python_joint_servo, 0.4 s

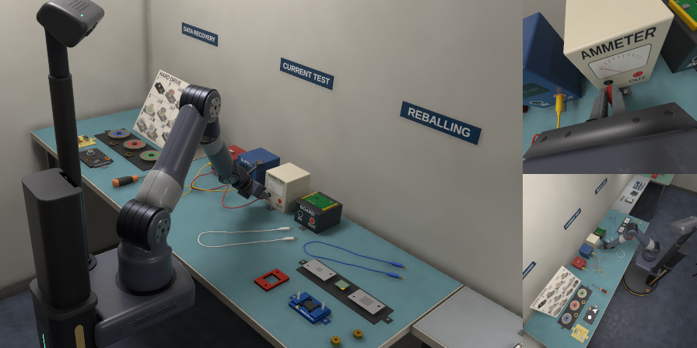R joints -23 52 92 -123 20 -40, 638 182 52, 76 2 -64, 3 -100 0, 10. Torso joints 529. Base. Camera -516 -1078 1018, 59 66 -46, 76 -64 6
arm.servo_j([-0.408, 0.900, 1.602, -2.155, 0.343, -0.706])
arm.gripper.move(0.010)
torso.move(0.529)
base.move(0.000, 0.000, 0.000)

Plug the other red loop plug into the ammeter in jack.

arm.servo_j([-0.400, 0.917, 1.562, -2.129, 0.337, -0.741])
arm.gripper.move(0.000)
